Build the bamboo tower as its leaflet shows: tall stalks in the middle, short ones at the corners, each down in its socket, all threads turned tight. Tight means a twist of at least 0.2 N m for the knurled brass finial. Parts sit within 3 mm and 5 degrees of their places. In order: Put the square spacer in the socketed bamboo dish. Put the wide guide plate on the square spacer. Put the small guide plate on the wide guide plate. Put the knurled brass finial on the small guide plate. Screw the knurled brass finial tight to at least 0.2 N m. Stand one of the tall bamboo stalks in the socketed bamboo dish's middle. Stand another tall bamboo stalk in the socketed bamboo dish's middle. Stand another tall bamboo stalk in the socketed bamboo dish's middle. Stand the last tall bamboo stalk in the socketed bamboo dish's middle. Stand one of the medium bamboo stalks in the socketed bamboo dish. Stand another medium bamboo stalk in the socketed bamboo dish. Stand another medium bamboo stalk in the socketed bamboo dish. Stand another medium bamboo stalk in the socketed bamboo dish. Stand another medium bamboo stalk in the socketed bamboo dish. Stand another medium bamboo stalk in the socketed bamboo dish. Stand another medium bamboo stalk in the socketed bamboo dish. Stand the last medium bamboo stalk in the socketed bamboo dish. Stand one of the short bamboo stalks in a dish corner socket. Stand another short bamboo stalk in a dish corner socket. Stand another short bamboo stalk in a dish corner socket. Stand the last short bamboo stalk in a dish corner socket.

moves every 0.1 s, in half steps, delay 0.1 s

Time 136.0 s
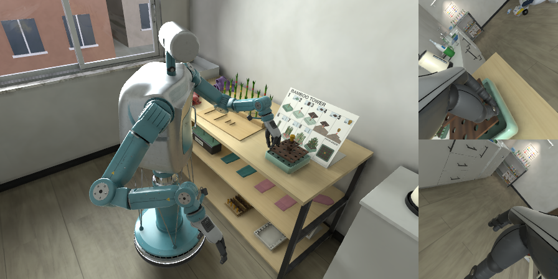C535 R509706382500600500573500431096t515488623i521606624m504606625e419668406 L585696518501600500437501578000t515461625i517448625m507457574e526672588

L500504500t500495498i500506499m500500497
L500510500500498503500t500497499i500504499
L500512500m500500497
L502512501t501497499i501504499m500500497
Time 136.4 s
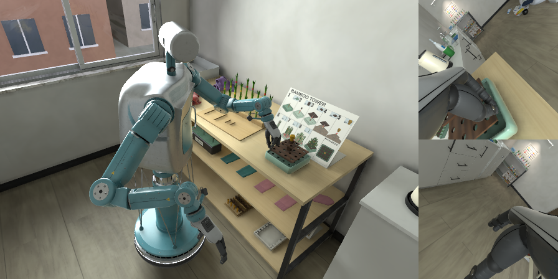C535 R509706382500600500573500431096t515488623i521606624m504606625e419668406 L585696518500600500437500578000t515460624i517449626m507457571e526672588

L502512501
L500512503
L499512502t501496499
L502512501
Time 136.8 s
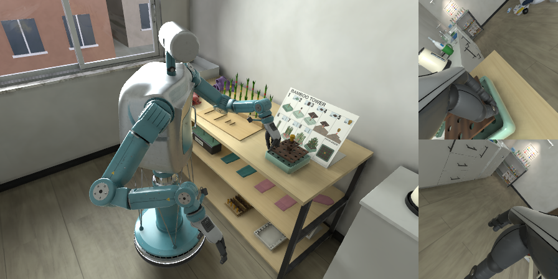C535 R509706382500600500573500431096t515488623i521606624m504606625e419668406 L585699519499600500437500577000t515461625i517449625m507456569e525673588

L502512501
L500510500500498500500t500495498
L500506500
hold
